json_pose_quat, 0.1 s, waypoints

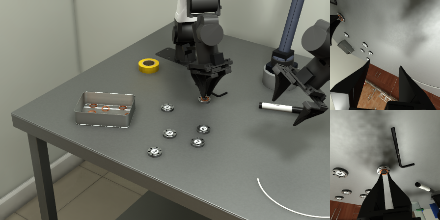R 220 -102 26, 10 33 -94, -95 30 0, 14. L 262 162 98, 45 -46 -77, 21 89 -40, 75. Camera 1264 657 771, -64 -56 -53, -65 76 0
{"right": {"position": [0.220, -0.102, 0.026], "rotation": [0.140, -0.581, 0.795, 0.103], "gripper": 0.014}, "left": {"position": [0.262, 0.162, 0.098], "rotation": [0.250, 0.051, 0.939, -0.229], "gripper": 0.075}}

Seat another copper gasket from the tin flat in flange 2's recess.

{"right": {"rotation": [0.141, -0.582, 0.795, 0.100]}, "left": {"position": [0.261, 0.162, 0.097], "rotation": [0.249, 0.052, 0.940, -0.229]}}
